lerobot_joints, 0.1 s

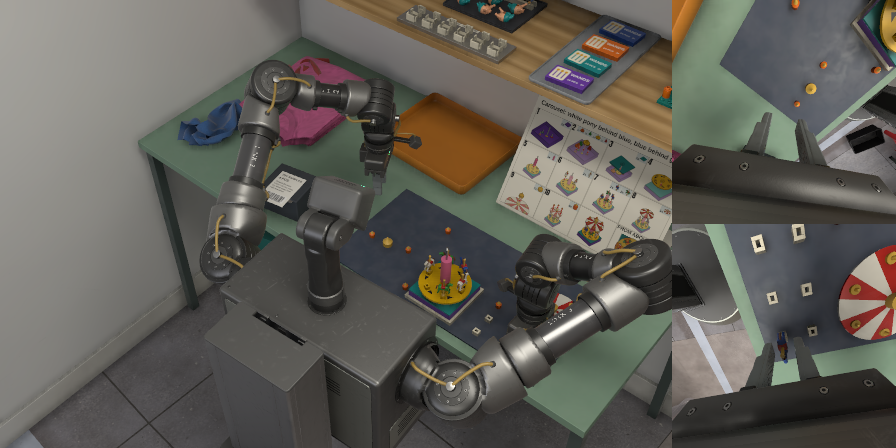R joints 115 31 -126 130 -59 3 -83, 416 -233 58, 0 0 -100, 100 -8 0, 28. L joints 122 26 -128 92 -66 28 -95, 571 264 158, 0 0 -100, -92 -39 0, 34. Torso joints 627. Base. Camera -653 -635 1566, 53 46 -71, 61 -79 -5
{"right_j1.pos": 115.5, "right_j2.pos": 31.3, "right_j3.pos": -126.5, "right_j4.pos": 129.7, "right_j5.pos": -59.1, "right_j6.pos": 3.0, "right_j7.pos": -83.2, "right_grip.pos": 25, "left_j1.pos": 122.4, "left_j2.pos": 25.8, "left_j3.pos": -128.3, "left_j4.pos": 92.3, "left_j5.pos": -66.0, "left_j6.pos": 27.9, "left_j7.pos": -94.7, "left_grip.pos": 31, "t1.pos": 626.7, "forward.pos": 0.0, "left.pos": 0.0, "turn_left.pos": 0.0}

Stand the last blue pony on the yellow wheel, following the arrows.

{"right_j1.pos": 115.3, "right_j2.pos": 31.3, "right_j3.pos": -126.5, "right_j4.pos": 129.8, "right_j5.pos": -59.0, "right_j6.pos": 2.8, "right_j7.pos": -83.2, "right_grip.pos": 25, "left_j1.pos": 122.3, "left_j2.pos": 25.8, "left_j3.pos": -128.3, "left_j4.pos": 92.2, "left_j5.pos": -66.0, "left_j6.pos": 27.9, "left_j7.pos": -94.7, "left_grip.pos": 31, "t1.pos": 626.7, "forward.pos": 0.0, "left.pos": 0.0, "turn_left.pos": 0.0}
